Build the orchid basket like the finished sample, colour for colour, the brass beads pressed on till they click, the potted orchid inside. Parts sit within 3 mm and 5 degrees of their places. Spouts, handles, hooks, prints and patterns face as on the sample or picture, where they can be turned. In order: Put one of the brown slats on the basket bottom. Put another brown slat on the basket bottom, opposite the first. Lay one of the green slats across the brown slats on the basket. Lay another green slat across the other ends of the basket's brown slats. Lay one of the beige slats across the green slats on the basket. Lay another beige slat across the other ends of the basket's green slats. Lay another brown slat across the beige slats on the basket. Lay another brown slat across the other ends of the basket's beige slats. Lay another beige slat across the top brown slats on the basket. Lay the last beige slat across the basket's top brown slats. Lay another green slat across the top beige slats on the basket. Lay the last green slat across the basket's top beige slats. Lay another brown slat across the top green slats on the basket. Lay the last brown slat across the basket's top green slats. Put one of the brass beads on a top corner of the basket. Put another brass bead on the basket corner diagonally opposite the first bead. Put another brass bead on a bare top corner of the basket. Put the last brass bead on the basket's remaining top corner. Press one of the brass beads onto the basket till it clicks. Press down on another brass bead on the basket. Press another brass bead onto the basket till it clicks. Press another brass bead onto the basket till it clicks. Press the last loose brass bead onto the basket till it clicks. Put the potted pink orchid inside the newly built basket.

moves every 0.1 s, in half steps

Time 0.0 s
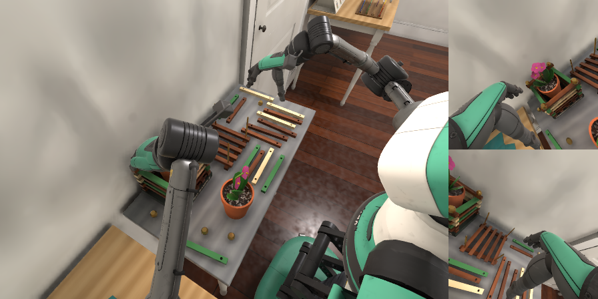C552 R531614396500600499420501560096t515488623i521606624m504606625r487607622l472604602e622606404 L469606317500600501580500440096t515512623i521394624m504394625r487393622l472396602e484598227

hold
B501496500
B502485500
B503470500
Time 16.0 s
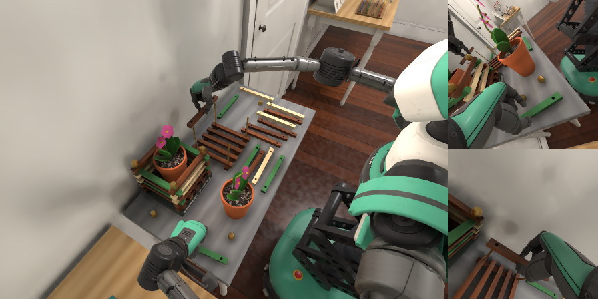C552 R480638401500600500415500552003t515534624i516559625m506545563r490542556l478541552e584602410 L481668296500600500461500408011t515471624i515435625m506457574r490460566l479461560e532602225

hold
hold
R502498499
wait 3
R502502499501502497500
R503506501
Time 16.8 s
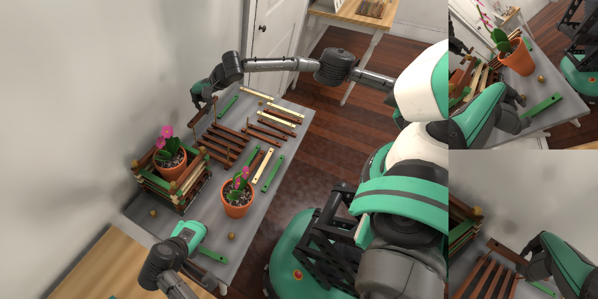C552 R481638401501600500415501553003t515534624i516559625m506545563r490542556l478541552e584602410 L481668296500600500461500408011t515471624i515435625m506457574r490460566l479461560e532602225

R502510499
R502512499
R502514499
R501516502
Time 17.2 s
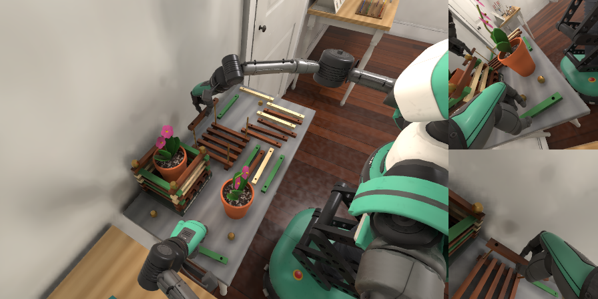C552 R481641401501600500415501553003t515534624i516559625m506545563r490542556l478541552e584603410 L481668296500600500461500408011t515471624i515435625m506457574r490460566l479461560e532602225

R500520500
R500524500
R502540499
R502558499
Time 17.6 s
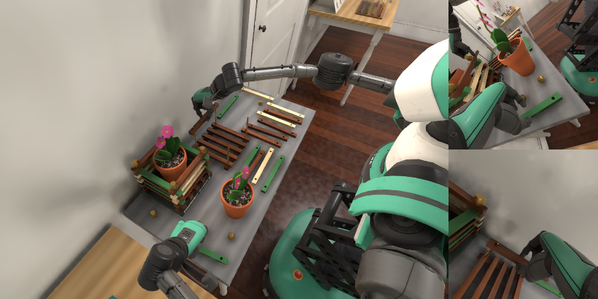C552 R481646401501600500415501553003t515534624i516559625m506545563r490542556l478541552e584606411 L481668296500600500461500408011t515471624i515435625m506457574r490460566l479461560e532602225

R500570500
R500572500e499530498
R500570500t503518494r500501499l500501499e501524497
R500562500
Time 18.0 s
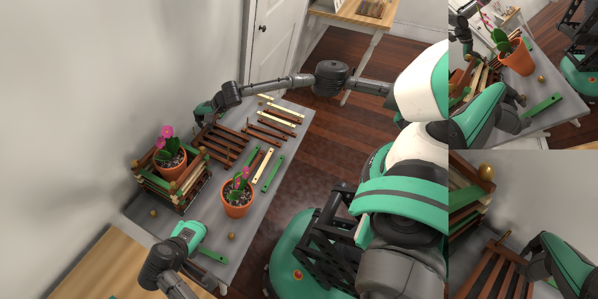C552 R481663401501600500415501553003t515534624i516559625m506545563r490542556l478542551e585612410 L481668296500600500461500408011t515471624i515435625m506457574r490460566l479461560e532602225

R502546499
R502532499
R500514500
R500504500
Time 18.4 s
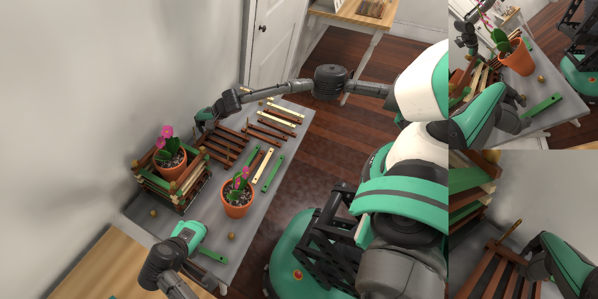C552 R481669401501600500415501553003t516534624i516559625m506545563r490543556l478542551e585615410 L481668296500600500461500408011t515471624i515435625m506457574r490460566l479461560e532602225

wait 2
Rt501510497i501491497
Rt500501500i500500501
Rt500499500i500501500
Rt500499500i500502500
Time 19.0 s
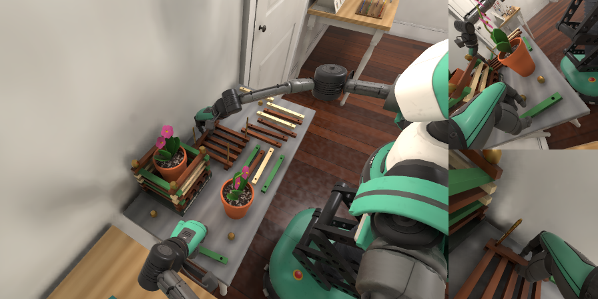C552 R481668400501600500415500553005t515532625i516560626m506545563r490543556l478542551e585615410 L481668296500600500461500408011t515471624i515435625m506457574r490460566l479461560e532602225

Rt500498499i500502499
Rt500498500i499503500
Rt500496500i499504500
Ri500505500
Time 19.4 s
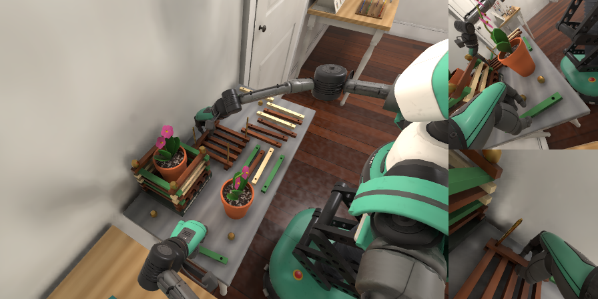C552 R481669401501600500415501553009t515530624i516562625m506545563r490543556l478542551e585615410 L481668296500600500461500408011t515471624i515435625m506457574r490460566l479461560e532602225

Rt501496500i500505500
hold
Rt501497500i500499500
hold
R500494500
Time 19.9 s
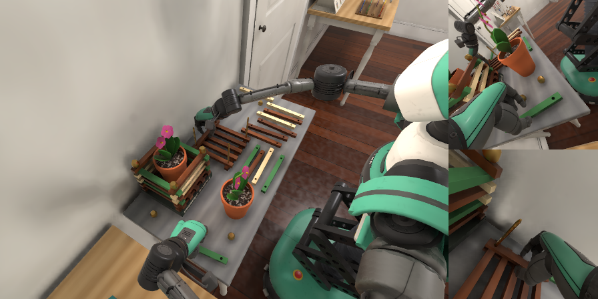C552 R481669401501600500415501553012t516528624i516565625m506545563r490543556l478542551e585615410 L481668296500600500461500408011t515471624i515435625m506457574r490460566l479461560e532602225

R502482499
R509470492t500500501m500499502r500499502l500499501
R526464480t499502500i499500500m500499506r500499504l500498504
R547470467t499502500i499501500m500499507r500498507l501497504
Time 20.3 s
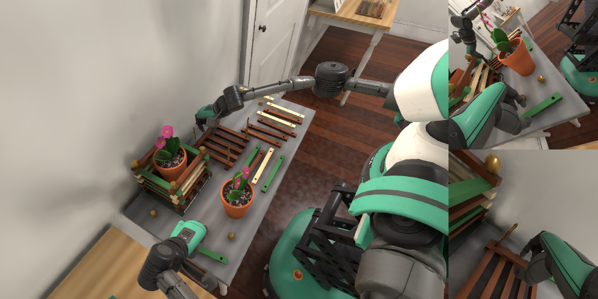C552 R483664399501600500415500553012t516527624i516565625m507544565r490542557l478541552e586614412 L481668296500600500461500408011t515471624i515435625m506457574r490460566l479461560e532602225

R566480452m500500504l501499505e531494541
R577494441m500500502e534498540
R582502437m500500502r500500502l500500503e531504532
R584506436r500500502e529508527
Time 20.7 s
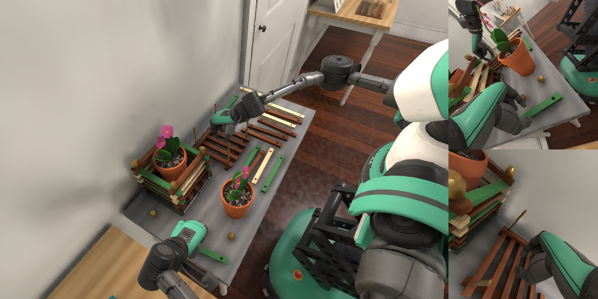C552 R496662389500600501415500553012t515528624i515566625m507544570r490540563l478540557e593614421 L481668296500600500461500408011t515471624i515435625m506457574r490460566l479461560e532602225

R584510438m500500502r500500502l500500502e525510522
R584512438m500500502r500500502e520512516
R584512436m500500502l501500501e515512511
R575512442m500500502e511512506
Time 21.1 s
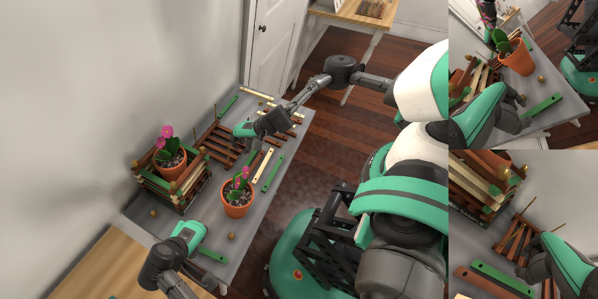C552 R514663377500600501415500553011t515528624i515566625m507543572r490540565l478540559e597616424 L481668296500600500461500408011t515471624i515435625m506457574r490460566l479461560e532602225

R562514452499500498500e505512502
R543518469m499500501e504512500
R523522483e502512499
R508516494
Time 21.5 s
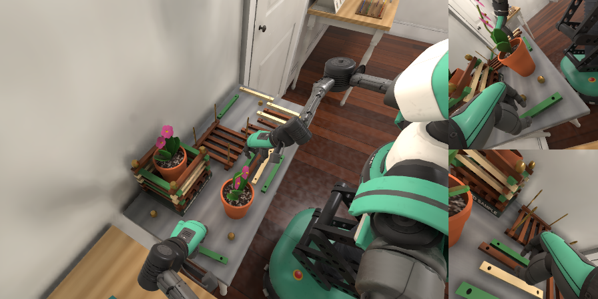C552 R526667368500600500415500553011t515528624i515566625m506543574r490540566l479539559e598618425 L481668296500600500461500408011t515471624i515435625m506457574r490460566l479461560e532602225

R501510497
hold
hold
hold
R502508499t499504500i500496500
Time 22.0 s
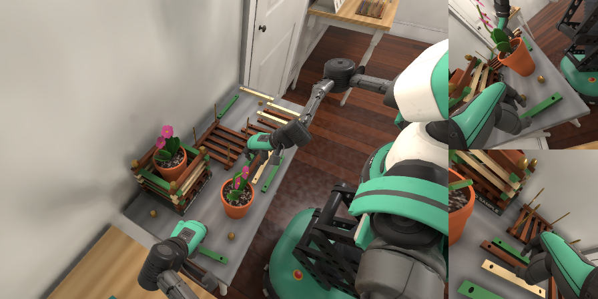C552 R526668368501600500415501553011t515528624i515566625m506543574r490540566l479539559e598619424 L481668296500600500461500408011t515471624i515435625m506457574r490460566l479461560e532602225

R502516499
R500520500t500504500i500496500
R500518500i500497499
Rt501508498i501492498m500500498r500500498l500500499
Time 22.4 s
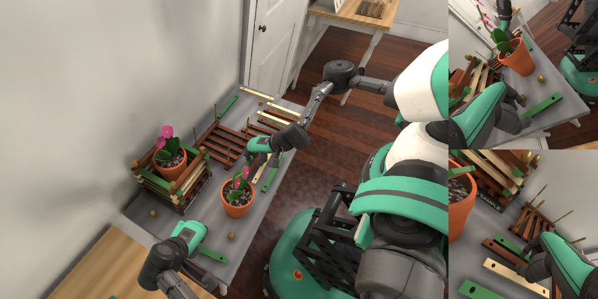C552 R526672368501600500415501553005t515532624i515562625m506543574r490540566l479539559e598621424 L481668296500600500461500408011t515471624i515435625m506457574r490460566l479461560e532603225

Rt500501500i500499500m500500501r500500501l500500501
Rt501507498i501494498m500500499r500500499l500500499
R500500500t501512496i502489496m500500497r500500497l500500497
Rt500497501i500503501m500501501r500500501l500500501
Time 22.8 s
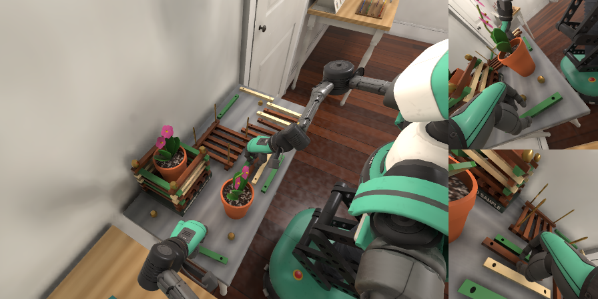C552 R526672368501600500415501553000t516537623i516556624m506543573r490540565l479539559e599621424 L481668296500600500461500408011t515471624i515435625m506457574r490460566l479461560e532602225

Ri499507503r500500502l500500501
Rt499486502i498514502m500500502r500500502
Rt499487501i498517501m500500501
R498500501t500490500
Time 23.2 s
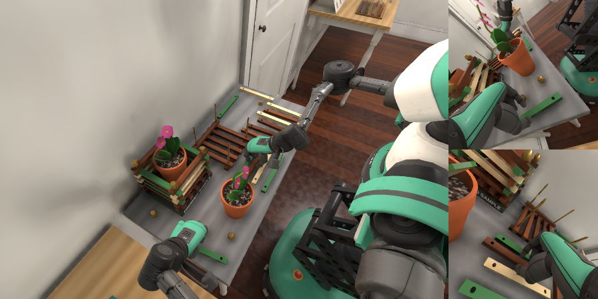C552 R526673368501600500415501553011t515529624i515566625m506544574r490540566l478539559e598621424 L481668296500600500461500408011t515471624i515435625m506457574r490460566l479461560e532603225

Ri499507500
Ri500501500
Ri500498500
hold
hold
